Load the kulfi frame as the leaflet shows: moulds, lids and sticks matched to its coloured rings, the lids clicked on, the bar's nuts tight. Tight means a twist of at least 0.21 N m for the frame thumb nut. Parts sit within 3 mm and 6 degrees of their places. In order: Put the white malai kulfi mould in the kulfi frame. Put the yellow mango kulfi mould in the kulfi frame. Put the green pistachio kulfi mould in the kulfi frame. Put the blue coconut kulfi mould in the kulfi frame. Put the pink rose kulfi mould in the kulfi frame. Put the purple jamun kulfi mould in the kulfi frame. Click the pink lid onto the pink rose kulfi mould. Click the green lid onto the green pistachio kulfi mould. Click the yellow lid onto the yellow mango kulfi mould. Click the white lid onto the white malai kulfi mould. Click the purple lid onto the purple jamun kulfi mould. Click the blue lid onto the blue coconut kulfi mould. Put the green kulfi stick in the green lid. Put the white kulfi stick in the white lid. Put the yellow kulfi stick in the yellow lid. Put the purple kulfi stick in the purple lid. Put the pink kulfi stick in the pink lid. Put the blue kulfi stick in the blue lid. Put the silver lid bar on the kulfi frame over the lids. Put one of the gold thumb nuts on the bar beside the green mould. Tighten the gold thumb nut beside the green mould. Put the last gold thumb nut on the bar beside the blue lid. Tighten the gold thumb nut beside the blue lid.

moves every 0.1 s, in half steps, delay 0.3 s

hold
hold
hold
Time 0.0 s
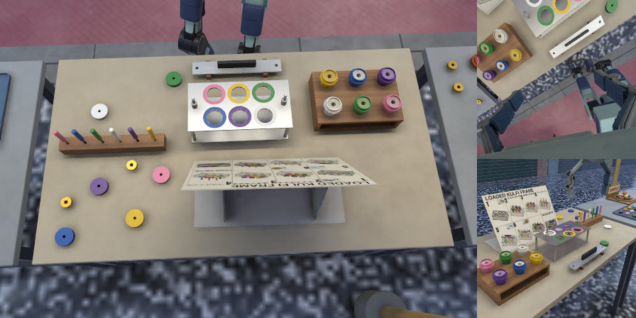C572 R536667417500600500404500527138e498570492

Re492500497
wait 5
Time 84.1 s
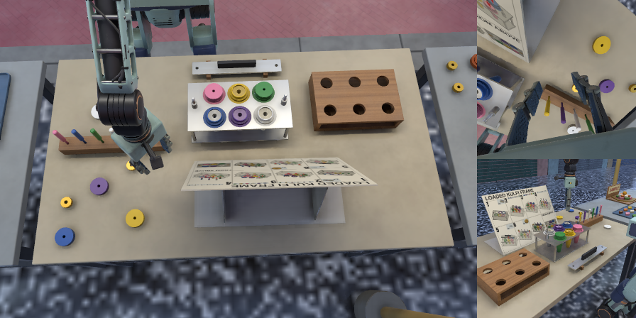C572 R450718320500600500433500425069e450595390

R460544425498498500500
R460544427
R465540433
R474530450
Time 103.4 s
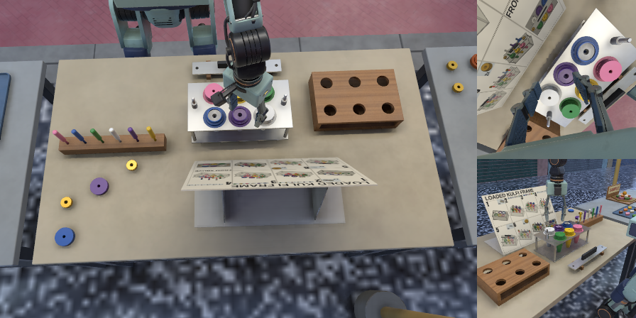C572 R507714350500600500417500556069e487589418

R405522461498464500500
R405522463498462500500
R405522463500462500500
R405520461500464502500
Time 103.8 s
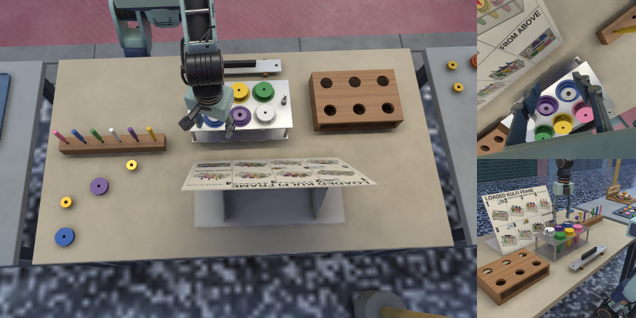C572 R486719342501600500405500531069e477589408

R405520461498464502500
R407522463498464500500
R405522463500464500500
R403522462500464500500
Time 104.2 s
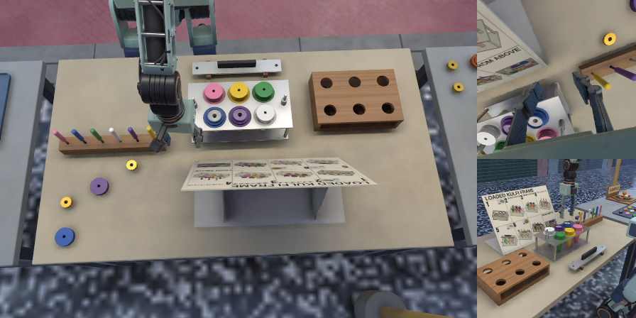C572 R465724334500600500400500503069e467592399

R405522461498464500500
R407520463498464500500
R405520463498464500500
R407522463500466500500
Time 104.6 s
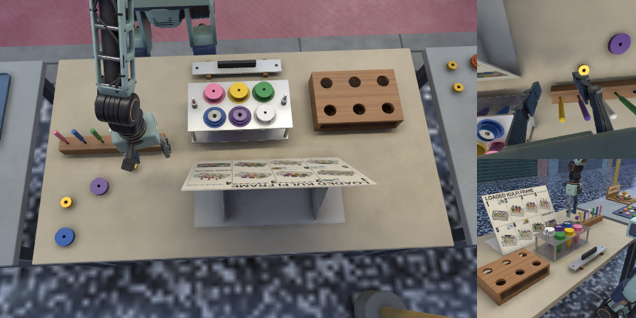C572 R441729325500600500404500472069e451597388

R407522463500464500500
R407520463498464500500
R413520467498468500500e450538478
R438514475498478502500e467530485
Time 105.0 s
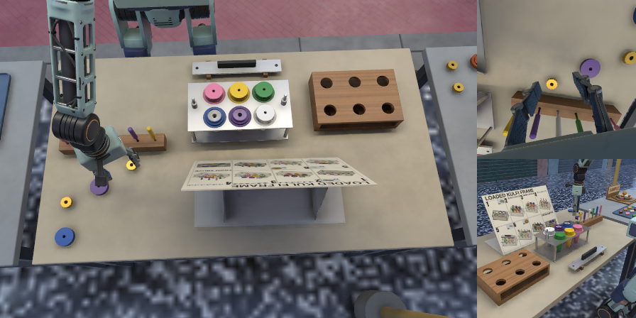C572 R423733318500600501413501450069e440603383

R463510483498486502500e477518492
R481504491498492500500e490508497
R494500498e498500500
hold
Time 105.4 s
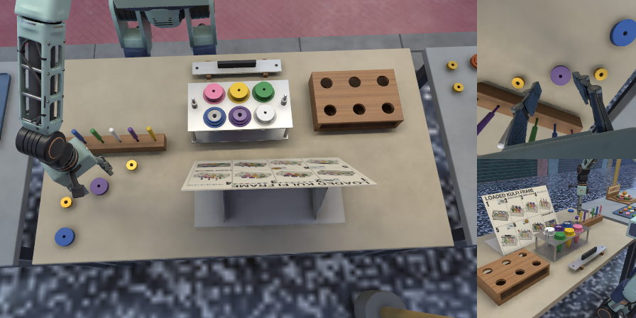C572 R406737312500600500426500433069e428611378

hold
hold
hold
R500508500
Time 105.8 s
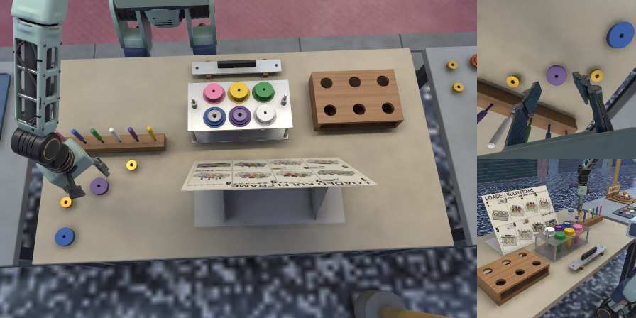C572 R405737312500600500427500431069e427612377

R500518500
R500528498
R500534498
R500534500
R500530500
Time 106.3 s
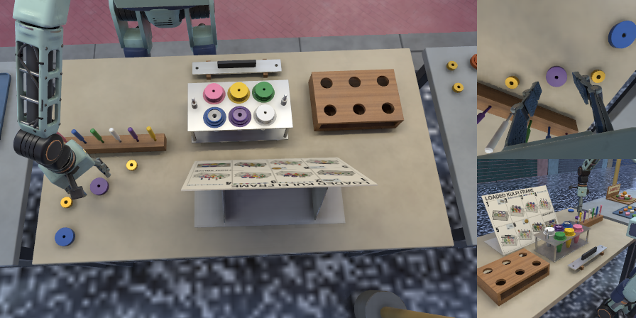C572 R405740312500600500427500432069e427613377

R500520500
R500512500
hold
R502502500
